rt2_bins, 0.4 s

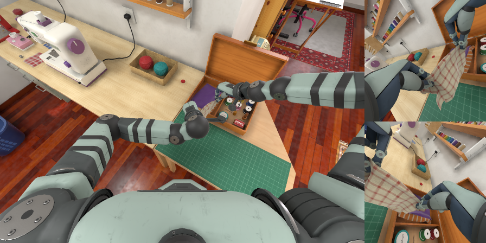R 521 -160 925, 6 20 -98, 85 51 16, 0, tips 13 31 107, 15 42 105, 6 41 107, -9 36 47. L 444 -56 922, 24 -19 -95, -92 -36 -16, 0, tips 13 -32 106, 22 -40 105, 5 -40 106, -8 -36 47. Base. Head 0 62. Camera 119 -2 1467, 47 0 -89, 0 -100 0

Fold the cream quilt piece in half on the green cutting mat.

0 74 139 125 131 143 106 255 128 128 128 128 128 128 128 128 128 128 128 128 89 149 125 132 129 110 255 128 128 128 128 128 128 128 128 128 128 128 128 128 128 128 128 128
